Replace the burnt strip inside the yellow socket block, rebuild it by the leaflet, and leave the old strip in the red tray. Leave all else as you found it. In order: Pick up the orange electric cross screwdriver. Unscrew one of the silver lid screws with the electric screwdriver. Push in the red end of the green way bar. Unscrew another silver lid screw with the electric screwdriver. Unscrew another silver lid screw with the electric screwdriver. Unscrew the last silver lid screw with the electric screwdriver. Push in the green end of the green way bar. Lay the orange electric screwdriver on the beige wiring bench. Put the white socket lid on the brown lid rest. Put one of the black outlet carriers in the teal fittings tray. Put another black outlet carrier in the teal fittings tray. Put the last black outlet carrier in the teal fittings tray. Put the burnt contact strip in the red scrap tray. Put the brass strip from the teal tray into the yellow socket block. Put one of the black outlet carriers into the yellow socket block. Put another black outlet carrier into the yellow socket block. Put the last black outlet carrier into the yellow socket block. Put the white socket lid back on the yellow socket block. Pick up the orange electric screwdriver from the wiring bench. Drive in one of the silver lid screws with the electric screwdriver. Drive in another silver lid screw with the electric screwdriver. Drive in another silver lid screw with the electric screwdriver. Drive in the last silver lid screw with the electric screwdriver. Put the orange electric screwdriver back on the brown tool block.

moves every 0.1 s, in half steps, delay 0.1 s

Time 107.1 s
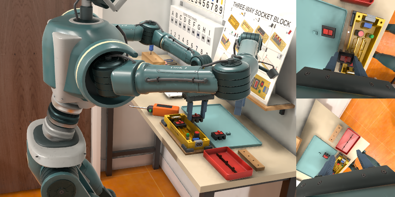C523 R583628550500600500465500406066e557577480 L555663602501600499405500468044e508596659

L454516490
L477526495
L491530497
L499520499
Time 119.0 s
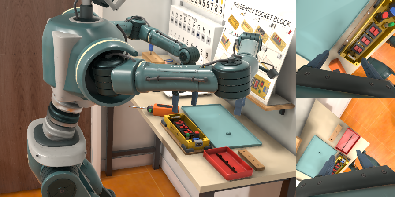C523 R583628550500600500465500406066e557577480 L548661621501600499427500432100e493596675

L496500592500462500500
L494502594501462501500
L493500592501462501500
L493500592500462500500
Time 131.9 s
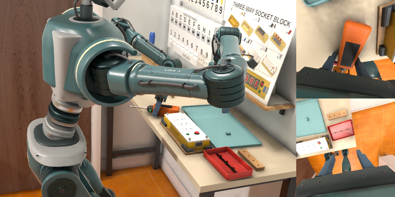C523 R564623539501600500534500406066e551576466 L521678644475597504481500402054e477600684

hold
hold
hold
hold
L500478500
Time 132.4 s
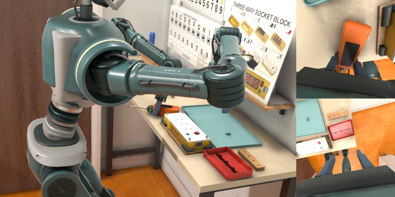C523 R564623539500600500534500406066e551576466 L521678644475597504481500402042e477600684

L500454500e499474504
L501424499
L503402497
L508392491500500494500
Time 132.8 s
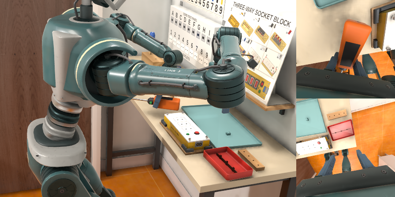C523 R564623539500600500534500406066e551576466 L521666644475597504481500402042e476596685

L515396481498502487500
L526420464495504476500
L537448449492506468500
L541470445492506465500e504486498
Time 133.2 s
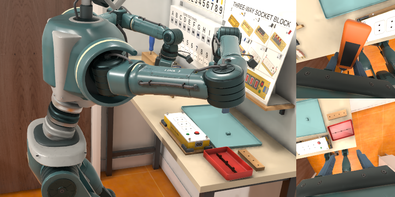C523 R564623539500600500534500406066e551576466 L525647638488599502479500402042e474588686

L542480444492506462500
L544484442492508462500
L544484442490508463500
L542484444490506463500
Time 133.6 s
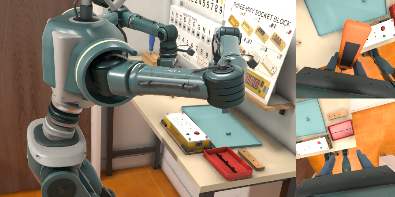C523 R564623539500600500534500406066e551576466 L534643626516599496474500403042e476587685

R501500501 L542484444489506462500
R506492508500506500500 L541484442489506462500
R515482517500514500500 L539482444488506464500
R523472528500524500500 L541482442488508464500
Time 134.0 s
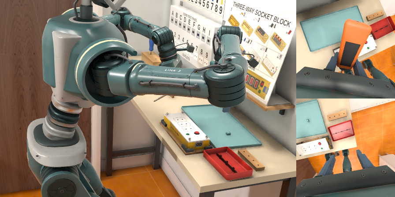C523 R565622540500600500532500405066e551576467 L542640615539592489471500404042e479590684

R531464537500532500500 L541480442488508464500e519518488
R534460543500536500500 L539480444488506464500e521520487
R535460544500538500500 L539480444488506464500e522526485
R535458544500538500500 L538480442488508464500e522536482
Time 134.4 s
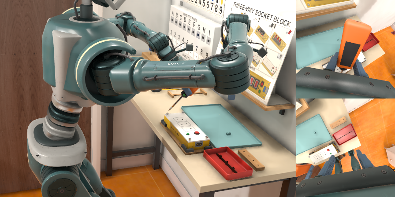C523 R571615547500600500510500401066e554572476 L551636602561576478466500406042e484594681

R537458546500538500500 L538480442486508462500e521540481
R537458546500538500500 L538480442485506464500
R535458544500536500500 L537480444486506465500
R525460546501536499500 L537478444486506465500
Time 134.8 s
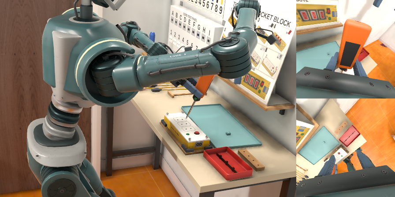C523 R580604558499600499478499402066e557566488 L560631588579552466461500408042e489602677

R510462548501534499500 L535478445485506466500
R475474550501524499500 L538482451486506471500
R443484551500512500500 L543486455491504478500e523538464
R440494537500504500500 L543492466495502487500e527516468
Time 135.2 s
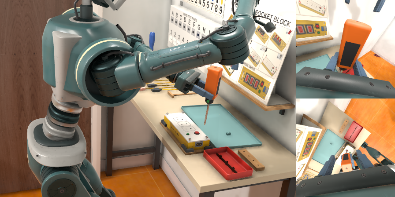C523 R579598569500600500458500409066e557561499 L568627576586529458457500410042e493614670

R457500522 L538496478498500493500e523506475
R478500509 L522498491500500497500
R492500503500500500500 L507500498
hold
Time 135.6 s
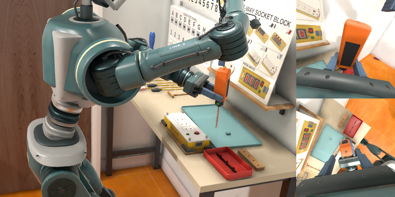C523 R571597574500600500457500410066e557560503 L575626572587525457456500410042e498616664

R500500500
hold
hold
R499514499
R497534500500502500488
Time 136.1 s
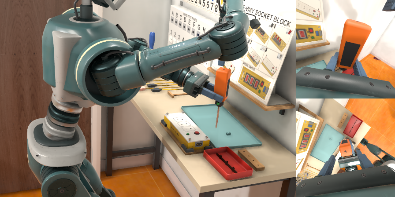C523 R571597574500600500457500410066e557560503 L575627572587525458456500410042e498616664

R499556499 L500498500
R500570500e508526488
R500574500e507524490
R500568500e508530494
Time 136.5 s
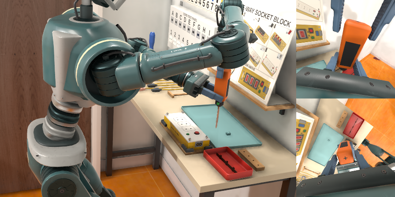C523 R571610574500600500456500410054e558564501 L575626572587525458456500410042e498616664

R500554500e507526496
R500536500
R500516500
R500504500
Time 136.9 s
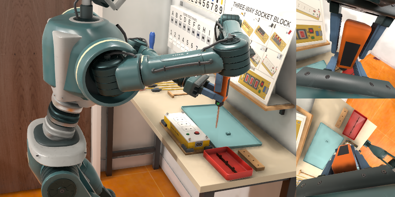C523 R571621574500600500456500410054e560569500 L575626572587525458456500410042e498616664

hold
R500500500501500499475
hold
hold
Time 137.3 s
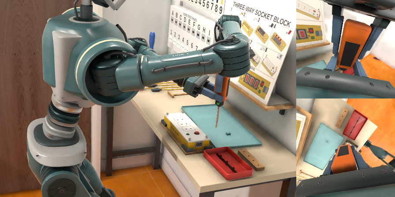C523 R571621574500600500456500410044e560570500 L575626572587525458456500410042e498616664

hold
hold
hold
L500500500500500500524
hold
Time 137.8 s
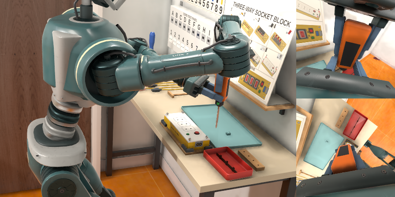C523 R571621574500600500456500410042e560570499 L575626572587525458456500410042e498616664

hold
hold
hold
hold
L490500505
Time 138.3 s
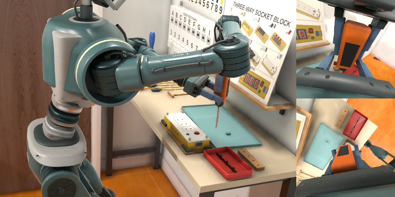C523 R571621574500600500456500410042e560570500 L575626572587525458456500410066e498616664

L472500512
L454500525501498501500
L439502541502498504500
L437504558503494511500e449474551
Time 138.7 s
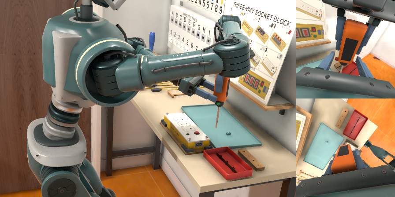C523 R571621574500600500456501410042e560570499 L569626575587526458457501410066e494616668

L450508571508490521500
L466508580511486527500
L473510584512484531500
R497498500500498500500 L474510586511484532500
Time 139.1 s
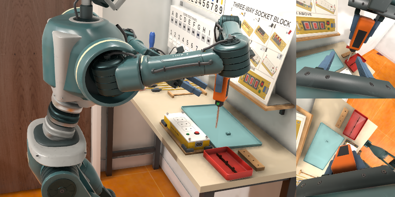C523 R571621574500600500456501410042e560570499 L559628587586537464461500408066e483609678

R497498500500492500500 L474510586511484532500e458440532
R494500500500484500500 L474508586511484532500e458444527
R492502500500476500500 L473508584509484534500
R490502502500470500500 L473508584507484534500
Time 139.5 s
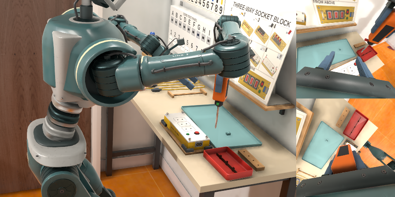C523 R570621574500600500462500408042e560570499 L553630608577561480474500403066e474597685

R490502502499466501500 L473508584505484532500
R489502500497466500500 L471508583505484532500
R489502500499466499500 L470508582505484532500
R489502500500466500500 L468506583504484534500
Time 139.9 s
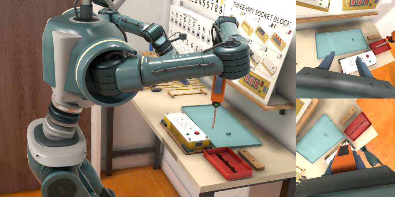C523 R568622574500600500485500401042e560571500 L547632627561579491485500401066e464591689

R489502500500466500500 L468506583502484535500
R490504502500466500500e500500500 L470506582501486534500e477484503
R490504502500468500500 L470506579500486533500e483484500
R490502502500470500500 L468506580500484533500
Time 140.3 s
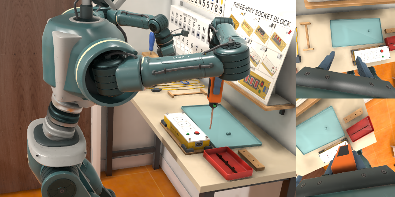C523 R566623574500600500511500401042e560572500 L540633645540592498497500400066e458588690

R492502500500472500500 L468504580500484533500
R494508500500480500500 L468504577500484533500
R497518500500490500500 L471502572498486531500
R497520500500494500500 L476502560498488526500
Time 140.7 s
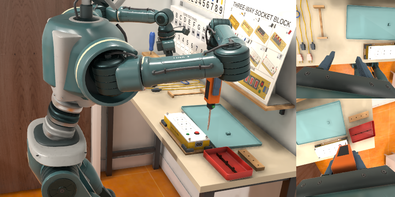C523 R564625574500600500531500405042e561573500 L533634662516599501509499400066e455586690

R499510499 L483502544499492518500
L489502526500494511500
hold
L499500501
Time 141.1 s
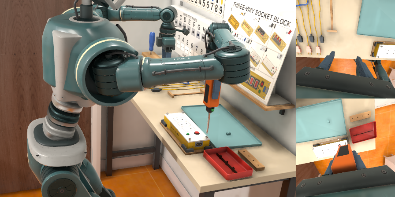C523 R564627574500600500533500406042e561574500 L530635672502600500515500401066e456586690

L500500500500500500500
hold
L500500500
hold
R500496500
hold
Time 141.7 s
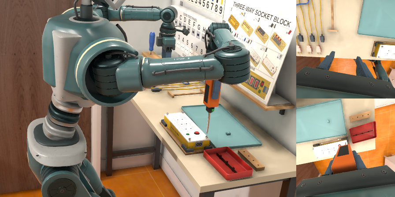C523 R564627574500600500533500406042e561574500 L529635673501600500516500401066e456586690

hold
hold
R499510501
R499520501
R500524500
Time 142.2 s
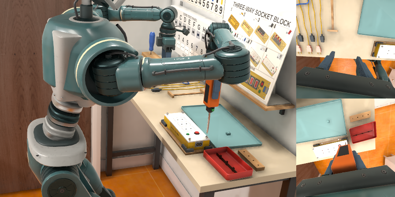C523 R564628574500600500533500406042e561575500 L529635673501600500516500401066e456586690

R500520500
R500518500
hold
hold
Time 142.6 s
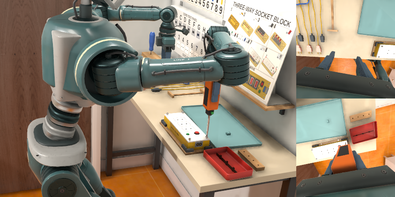C523 R564630574501600500533499406042e561576500 L529634672501600500516500401066e456586690

R500520500
hold
hold
hold
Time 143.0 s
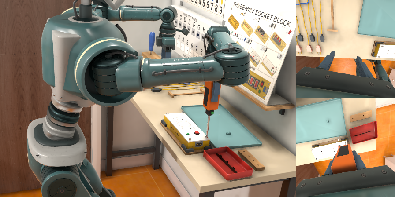C523 R564630574501600499533499406042e561576500 L529635672501600500516500401066e456586690

R500520500
hold
hold
R500520500
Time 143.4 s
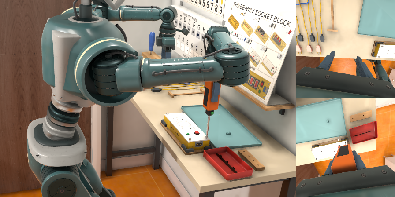C523 R564631574501600499533499406042e561576500 L529635672501600500516500401066e456586690

hold
hold
R500520500
hold
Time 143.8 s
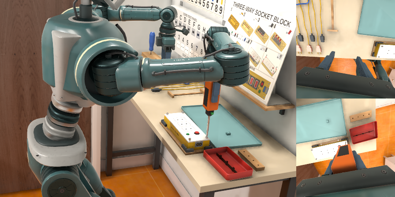C523 R564631574501600499533499406042e561576500 L529635672501600500516500401066e456586690

hold
hold
R500520500
hold
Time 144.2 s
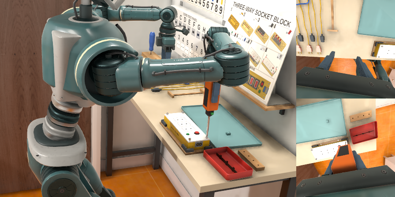C523 R564631574501600499533499406042e561576500 L529635672501600500516500401066e456586690

hold
hold
hold
hold
